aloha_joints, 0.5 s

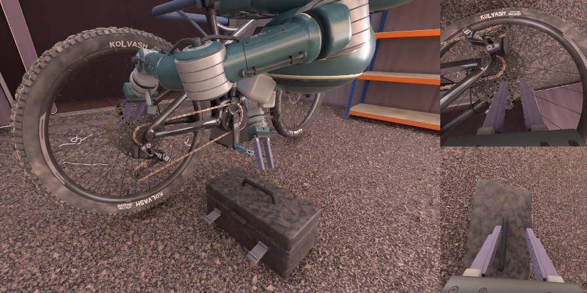R joints 21 48 -85 130 -137 56 -62, 79 -27 308, -19 51 -84, 68 68 26, 45. L joints 72 21 -76 78 59 -49 10, 515 -13 491, 54 -47 -70, 73 68 10, 22. Torso joints 90. Camera 197 624 675, 6 -91 -41, -100 -6 -1
[1.254, 0.361, -1.323, 1.360, 1.031, -0.859, 0.167, 0.28, 0.372, 0.836, -1.478, 2.274, -2.392, 0.972, -1.077, 0.56, 0.090]

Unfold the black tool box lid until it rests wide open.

[1.263, 0.363, -1.319, 1.366, 1.037, -0.869, 0.168, 0.28, 0.374, 0.838, -1.474, 2.290, -2.392, 0.984, -1.068, 0.56, 0.039]
